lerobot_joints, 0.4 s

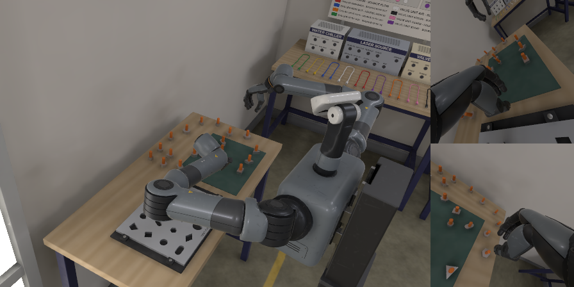R joints -42 101 43 111 89 -53 22, 521 -478 191, 0 -1 -100, 100 -1 0, 22, tips 17 27 123, 25 65 124, 6 66 125, -14 66 121. L joints 82 46 -85 118 62 -44 33, 483 -105 83, 5 -1 -100, -39 92 -3, 22, tips 17 -28 123, 25 -66 124, 6 -66 124, -13 -40 66. Torso joints 632. Base. Camera -109 901 1043, 41 -71 -58, -82 -56 10
{"right_j1.pos": -41.6, "right_j2.pos": 100.7, "right_j3.pos": 42.7, "right_j4.pos": 111.2, "right_j5.pos": 88.6, "right_j6.pos": -53.0, "right_j7.pos": 22.3, "right_grip.pos": 23, "right_thumb_x.pos": 17.0, "right_thumb_y.pos": 27.3, "right_thumb_z.pos": 123.2, "right_index_x.pos": 25.2, "right_index_y.pos": 65.5, "right_index_z.pos": 124.3, "right_middle_x.pos": 5.6, "right_middle_y.pos": 66.2, "right_middle_z.pos": 124.8, "right_ring_x.pos": -14.3, "right_ring_y.pos": 66.2, "right_ring_z.pos": 121.2, "left_j1.pos": 81.9, "left_j2.pos": 45.7, "left_j3.pos": -84.5, "left_j4.pos": 118.2, "left_j5.pos": 62.1, "left_j6.pos": -44.1, "left_j7.pos": 33.0, "left_grip.pos": 23, "left_thumb_x.pos": 16.9, "left_thumb_y.pos": -27.8, "left_thumb_z.pos": 123.3, "left_index_x.pos": 25.2, "left_index_y.pos": -65.7, "left_index_z.pos": 124.2, "left_middle_x.pos": 5.6, "left_middle_y.pos": -66.5, "left_middle_z.pos": 124.0, "left_ring_x.pos": -13.1, "left_ring_y.pos": -40.4, "left_ring_z.pos": 66.0, "t1.pos": 632.2, "forward.pos": 0.0, "left.pos": 0.0, "turn_left.pos": 0.0}

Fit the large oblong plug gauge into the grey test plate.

{"right_j1.pos": -41.6, "right_j2.pos": 100.7, "right_j3.pos": 42.6, "right_j4.pos": 111.3, "right_j5.pos": 88.6, "right_j6.pos": -53.0, "right_j7.pos": 22.3, "right_grip.pos": 23, "right_thumb_x.pos": 17.1, "right_thumb_y.pos": 27.0, "right_thumb_z.pos": 123.2, "right_index_x.pos": 25.1, "right_index_y.pos": 65.7, "right_index_z.pos": 124.4, "right_middle_x.pos": 5.6, "right_middle_y.pos": 66.0, "right_middle_z.pos": 125.3, "right_ring_x.pos": -14.7, "right_ring_y.pos": 66.1, "right_ring_z.pos": 121.3, "left_j1.pos": 86.6, "left_j2.pos": 30.7, "left_j3.pos": -83.0, "left_j4.pos": 106.0, "left_j5.pos": 78.9, "left_j6.pos": -42.8, "left_j7.pos": 11.8, "left_grip.pos": 22, "left_thumb_x.pos": 17.0, "left_thumb_y.pos": -27.5, "left_thumb_z.pos": 123.4, "left_index_x.pos": 25.4, "left_index_y.pos": -65.3, "left_index_z.pos": 124.3, "left_middle_x.pos": 5.6, "left_middle_y.pos": -66.6, "left_middle_z.pos": 123.9, "left_ring_x.pos": -13.3, "left_ring_y.pos": -40.6, "left_ring_z.pos": 66.0, "t1.pos": 632.5, "forward.pos": 0.0, "left.pos": 0.0, "turn_left.pos": 0.0}
